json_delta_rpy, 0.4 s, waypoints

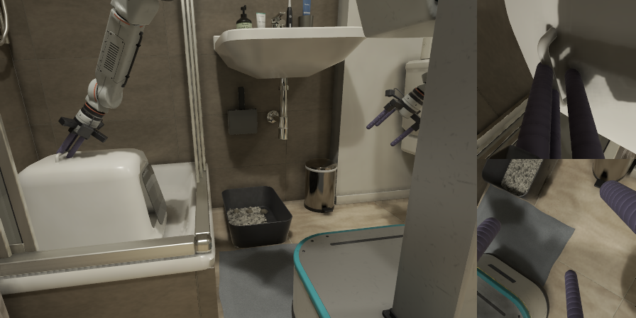R 503 -217 504, 45 46 -76, 87 -40 28, 116. L 485 912 505, 0 66 -75, -1 -75 -66, 18. Camera -435 452 712, 95 -12 -28, -13 -99 -4

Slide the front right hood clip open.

{"right": {"position": {"x": 0.2, "y": 0.1, "z": -0.2}}, "left": {"position": {"x": 0.4, "y": 0.0, "z": -2.6}, "rotation": {"roll": 0.0, "pitch": -0.1, "yaw": 0.0}, "grip": 0.43}}
